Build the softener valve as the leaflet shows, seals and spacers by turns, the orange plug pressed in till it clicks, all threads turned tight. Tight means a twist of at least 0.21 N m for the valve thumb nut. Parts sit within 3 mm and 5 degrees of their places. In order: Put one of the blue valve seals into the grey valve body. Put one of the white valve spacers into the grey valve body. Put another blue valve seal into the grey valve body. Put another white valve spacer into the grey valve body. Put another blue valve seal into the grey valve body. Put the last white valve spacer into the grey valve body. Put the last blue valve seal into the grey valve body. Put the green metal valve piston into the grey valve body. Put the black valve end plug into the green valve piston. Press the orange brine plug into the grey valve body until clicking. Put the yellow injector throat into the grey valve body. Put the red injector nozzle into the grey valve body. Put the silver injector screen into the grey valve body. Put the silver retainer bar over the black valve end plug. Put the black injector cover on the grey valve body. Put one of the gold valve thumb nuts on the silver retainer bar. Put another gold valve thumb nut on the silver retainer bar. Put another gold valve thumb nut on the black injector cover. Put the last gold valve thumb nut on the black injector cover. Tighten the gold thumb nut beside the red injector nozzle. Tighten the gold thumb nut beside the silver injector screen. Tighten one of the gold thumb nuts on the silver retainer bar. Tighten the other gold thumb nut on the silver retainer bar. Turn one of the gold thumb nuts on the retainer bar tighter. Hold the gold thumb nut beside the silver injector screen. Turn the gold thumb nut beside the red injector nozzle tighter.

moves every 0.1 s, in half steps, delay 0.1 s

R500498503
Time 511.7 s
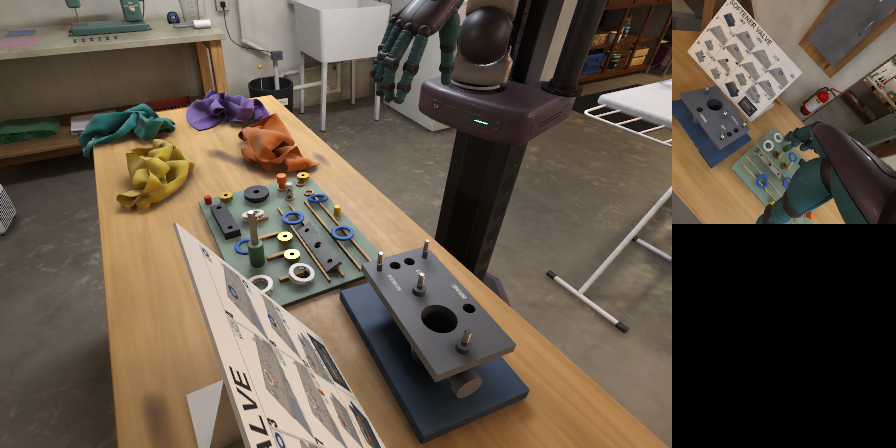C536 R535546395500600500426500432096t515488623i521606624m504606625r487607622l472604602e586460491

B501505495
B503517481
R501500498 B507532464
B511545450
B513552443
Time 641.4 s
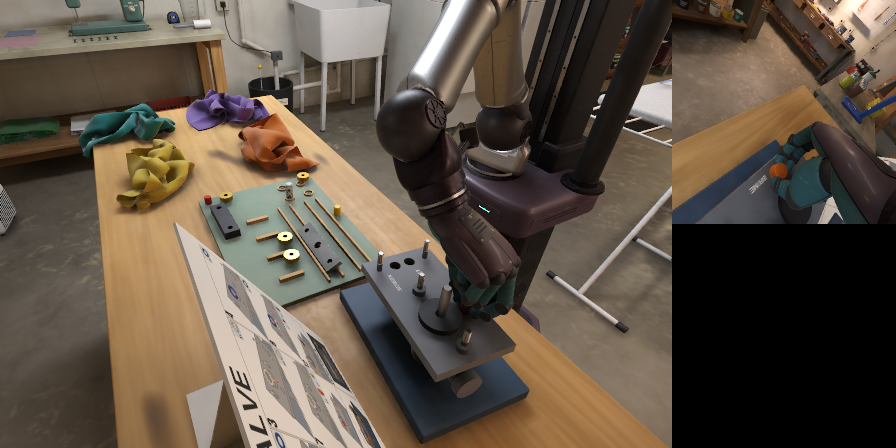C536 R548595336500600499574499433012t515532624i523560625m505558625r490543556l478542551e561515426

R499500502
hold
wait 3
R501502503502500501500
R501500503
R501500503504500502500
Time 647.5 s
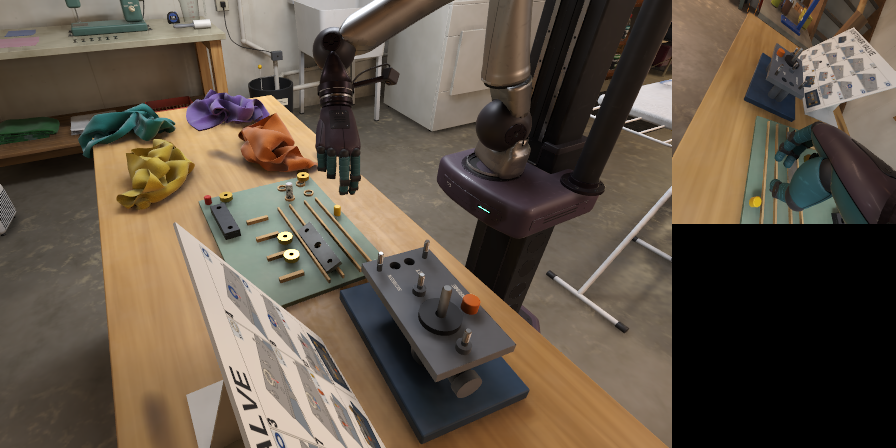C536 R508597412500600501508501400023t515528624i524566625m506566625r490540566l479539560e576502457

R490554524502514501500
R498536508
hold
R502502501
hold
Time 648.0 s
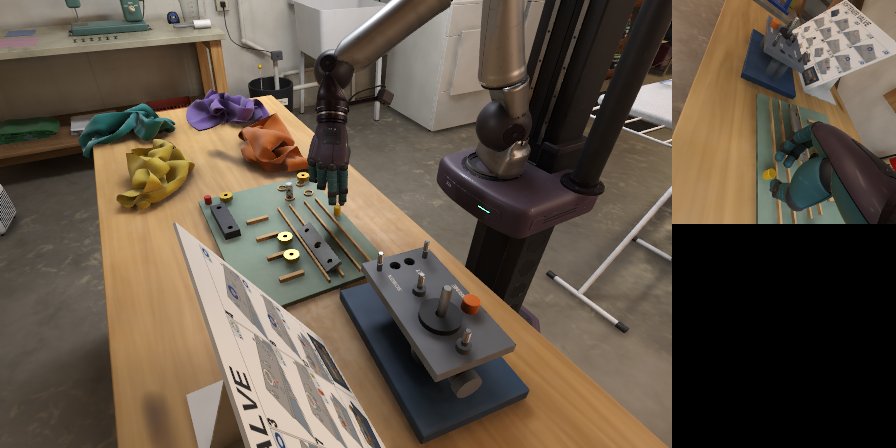C536 R505607418500600501497501400023t515528624i524566625m506566625r490540566l479539560e572503458

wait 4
R503500499
hold
hold
hold
R500512500e491502491
R497526501
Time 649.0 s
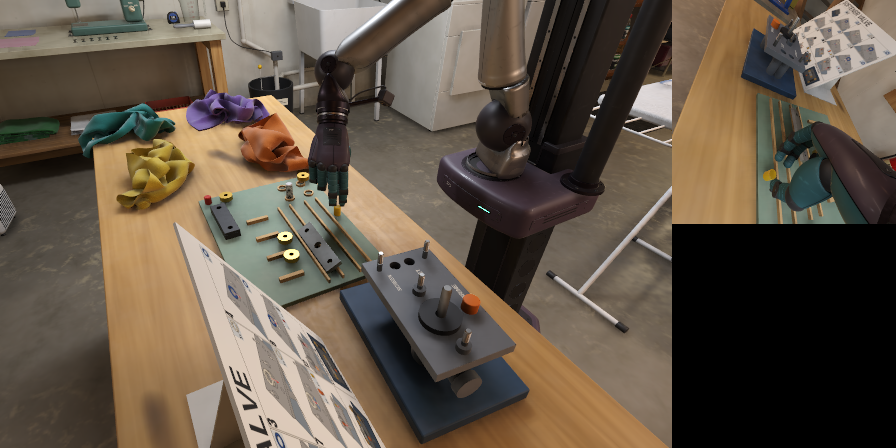C536 R505607417500600501497501400023t515528624i524566625m506566625r490540566l479539560e572503458

R498534499
R499530502
R502518501
hold
hold
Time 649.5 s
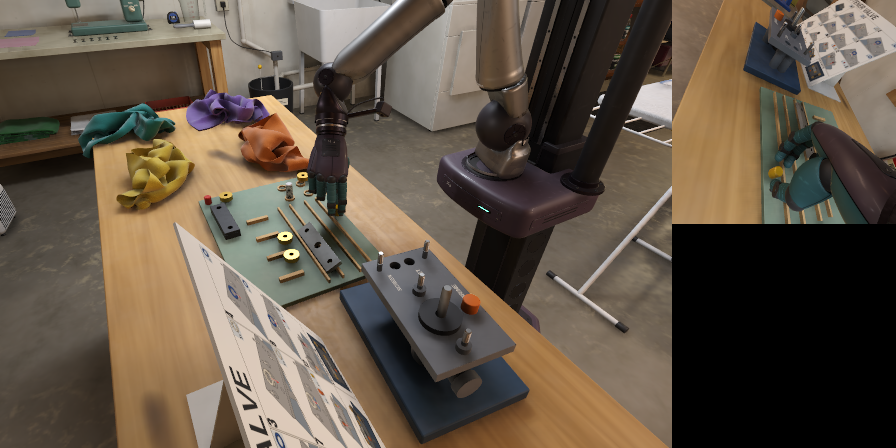C536 R505613417500600501497501400023t515528624i524566625m506566625r490540566l479539560e568505456

hold
hold
Rt500506500i500496500m500495500
hold
Ri500495500m500495500
Rt500505500i500495500m500495500
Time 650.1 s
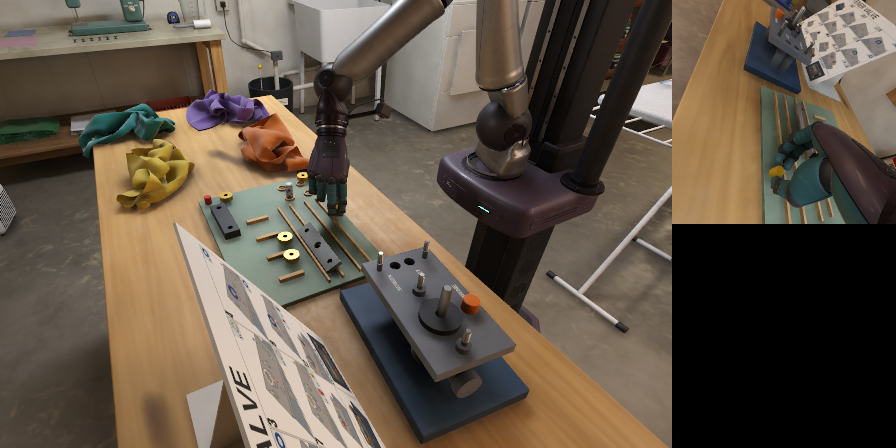C536 R505614417500600501497501400016t515532624i524563625m506562625r490540566l479539560e568505456

Rt500504500i500495500m500495500
Rt500505500i500495500m500495500
Rt500499500i499500500
Rt501505498i499498499m500498499r500500499l500500499
Rt501509497i499496498m500498498r500500497l500500497
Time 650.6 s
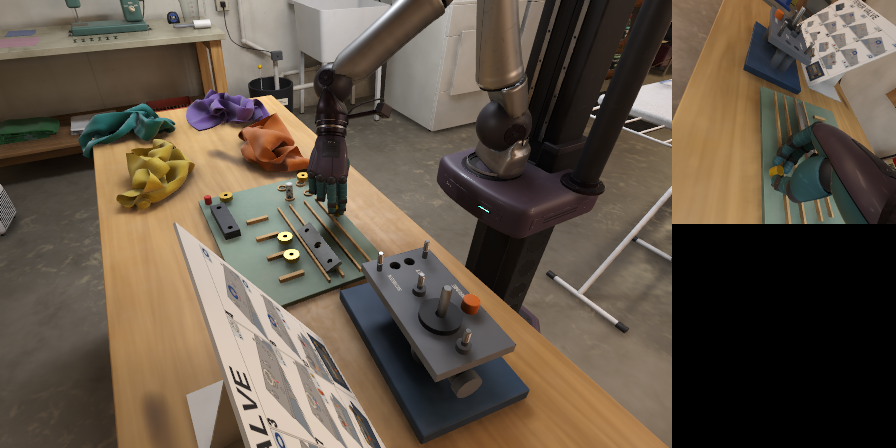C536 R505613417500600501497501400009t515534625i524559626m506556626r490540566l479539560e568505456

Rt501507498i500497499m500499499
Ri499497499m500499499r500500497l501500497
Rr500500497l501501498
Rm500498499l500501498
hold
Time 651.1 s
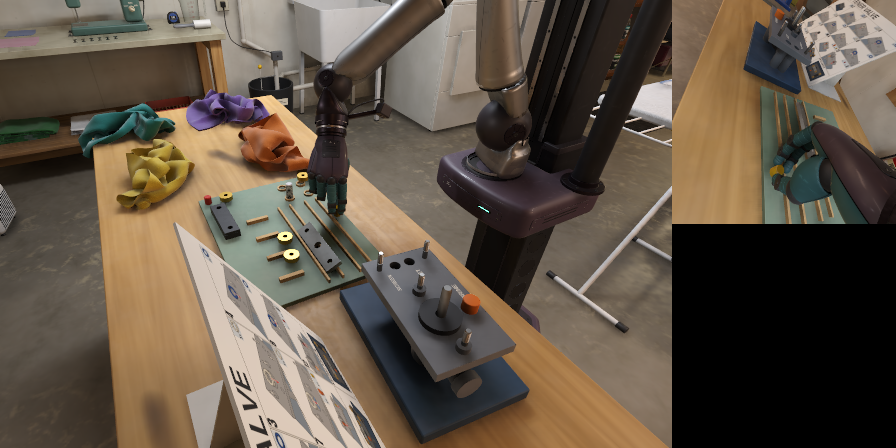C536 R505614417500600501497501400007t515536624i524559626m506557625r490540562l479540556e568505456

Rr500501498l500501498
hold
R504490497i500496499
R507472490r499501499
R516456468t500506498
R530448441i499496499
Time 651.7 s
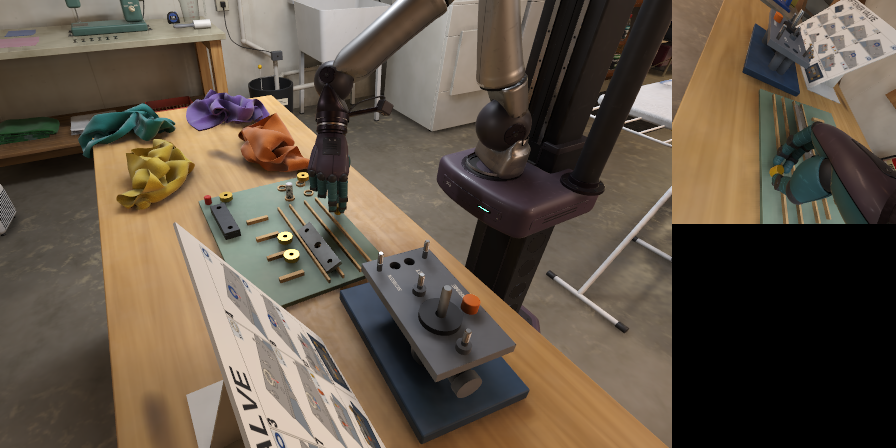C536 R505611416500600501497501400007t515536624i524559626m506557625r490541559l479541554e569504456

R541448415
R548450401m500497499r500501499l500500499
R552452394
R551454391497500501500t501507499
R551454391t502507498r500500499
